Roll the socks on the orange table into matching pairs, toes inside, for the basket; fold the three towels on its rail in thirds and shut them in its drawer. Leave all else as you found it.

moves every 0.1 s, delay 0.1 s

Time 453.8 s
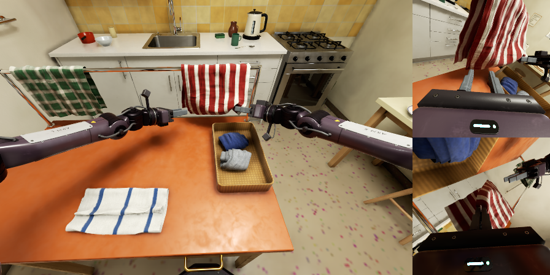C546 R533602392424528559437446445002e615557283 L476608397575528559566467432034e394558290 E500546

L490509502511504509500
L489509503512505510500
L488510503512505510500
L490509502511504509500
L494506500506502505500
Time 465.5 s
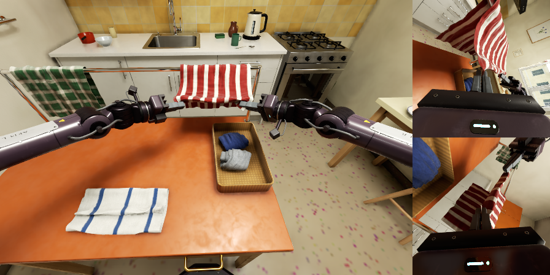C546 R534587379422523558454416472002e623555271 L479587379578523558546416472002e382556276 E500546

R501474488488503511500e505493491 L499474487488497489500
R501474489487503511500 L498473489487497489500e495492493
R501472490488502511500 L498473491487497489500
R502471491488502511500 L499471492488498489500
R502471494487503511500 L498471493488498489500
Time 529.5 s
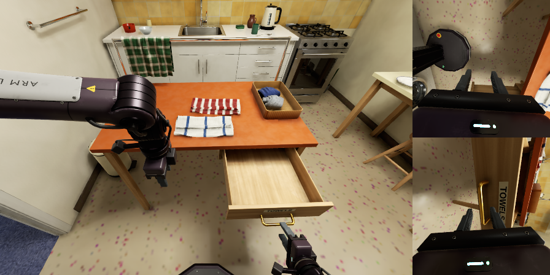C546 R571666294499557582498418557040e626580249 L469612317500600500500500600046e404520290 E500546

R506492502498500500500
R513483504494500500500e515462479 L500499499
R520477504493501501500e517448467
R524473502493501501500
R526471504492500501500
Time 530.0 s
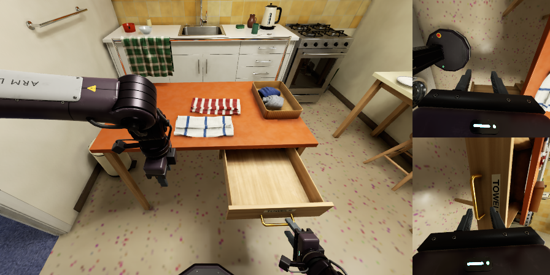C546 R576660296500562578499422562040e631566241 L470612317500600500500500600046e404519290 E500546

R525472505492500501500
R519476505492500500500
R512480506492500500500
R505484511492500500500
R499488516492500500500
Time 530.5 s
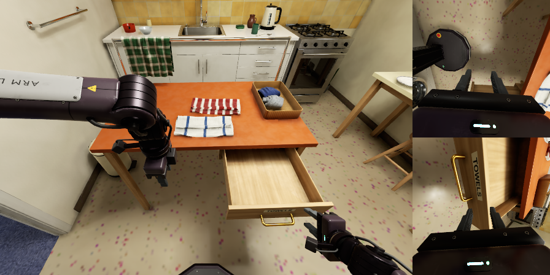C546 R588646299500573568500432573040e629538221 L470612318500600500500500600046e404519290 E500546

R495490523492500500500
R492491529491500500500
R491492533491500500500
R490492535492500500500
R488492534492500500500
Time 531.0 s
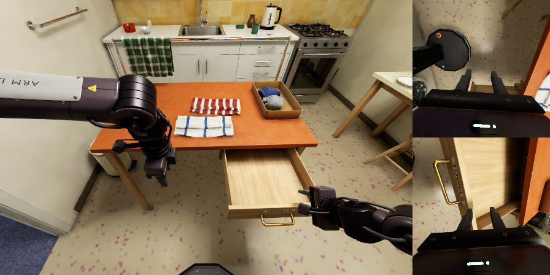C546 R586640314500583556500444583040e631544225 L470612318500600500500500600046e404519290 E500546

R486492531491500499500 L499500499
R485491527492500499500 L499501502
R482490524492500500500 L499502507500500500497
R478490522492500500500 L500503514
R474489522492500499500 L501505520
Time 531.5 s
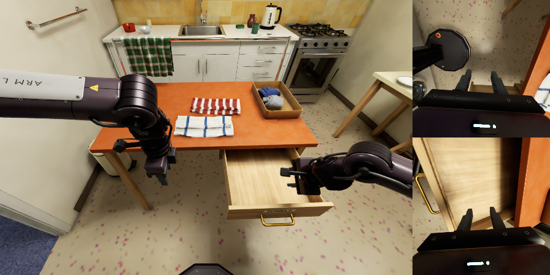C546 R578636331499590544500456590040e630559249 L470613319500600500500500600046e405520290 E500546

R471489522493500499500e478510554 L501506526
R469489521493500500500e476499551 L501507529
R469490520493500500500e473493548 L502508530
R468491519493500499500e469489547 L503507532
R469493519493500499500e469484542 L502508531500501500497
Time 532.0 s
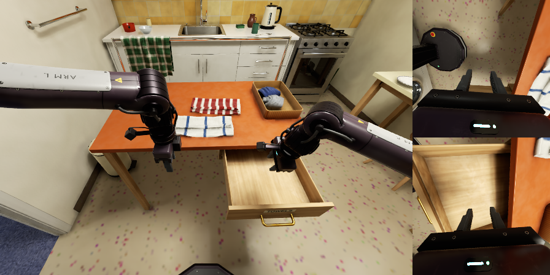C546 R562630344499595530500470595040e619562276 L471617334500600500500500600043e412522295 E500546

R470494520493500500500e468481537 L502507530
R472496521493500500500e466481533 L502507528501500500500
R473497520493500500500e463480530 L502507526e511503506
R473497519493500500500e461479527 L502507526
R474497519494500500500e459482524 L502507526
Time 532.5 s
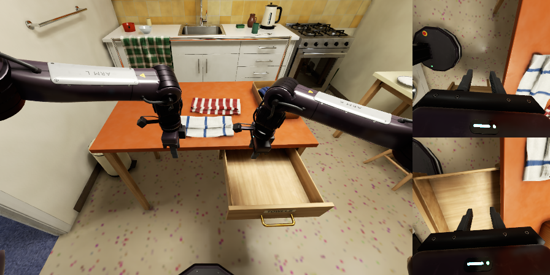C546 R546628355500599517500483599040e601552296 L472621350500600500500500600040e422525301 E500546

R475497520494500500500e456482521 L503507527
R475498519494500500500e451483519 L503508527
R475498519493500500500e447488516 L503508527
R477498517494500500500e445492513 L502507525
R486498510497500500500e463496507 L502504515
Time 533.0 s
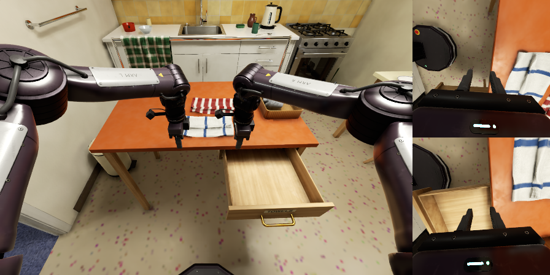C546 R533627366500600503500497600040e576542306 L474626366500600500500500600040e435530306 E500546

hold
R500499498
hold
hold
hold
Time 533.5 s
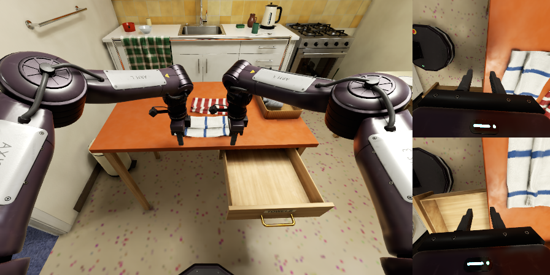C546 R529626370500600501500499600040e568540308 L475627370500600500500500600040e439532307 E500546

L499500499
R501500498
hold
hold
R500500498
